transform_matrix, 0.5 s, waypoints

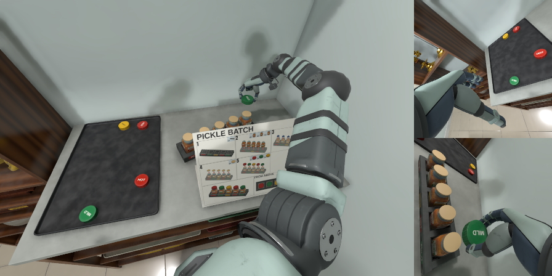R 495 -604 196, 1 0 -100, 90 43 1, 49, tips 13 7 104, 20 69 105, 5 68 105, -9 36 47. L 380 228 321, 0 0 -100, -100 0 0, 81, tips 13 10 103, 18 -89 104, 3 -89 105, -11 -90 102. Base. Head -39 49. Camera 115 -50 640, 51 -41 -75, -63 -78 0
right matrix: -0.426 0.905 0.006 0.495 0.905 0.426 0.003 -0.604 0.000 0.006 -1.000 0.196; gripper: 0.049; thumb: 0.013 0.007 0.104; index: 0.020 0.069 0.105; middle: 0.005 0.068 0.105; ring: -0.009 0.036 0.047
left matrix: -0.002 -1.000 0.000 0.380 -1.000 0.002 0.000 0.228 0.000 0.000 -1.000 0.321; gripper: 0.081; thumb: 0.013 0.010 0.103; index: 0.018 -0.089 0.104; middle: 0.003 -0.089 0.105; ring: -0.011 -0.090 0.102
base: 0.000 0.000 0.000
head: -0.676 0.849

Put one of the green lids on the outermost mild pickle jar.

right matrix: -0.426 0.905 -0.004 0.480 0.905 0.426 0.020 -0.604 0.020 0.005 -1.000 0.148; gripper: 0.034; thumb: 0.013 0.024 0.103; index: 0.019 0.059 0.104; middle: 0.005 0.060 0.103
left matrix: -0.002 -1.000 0.001 0.379 -1.000 0.002 -0.001 0.227 0.001 -0.001 -1.000 0.321
head: -0.674 0.849
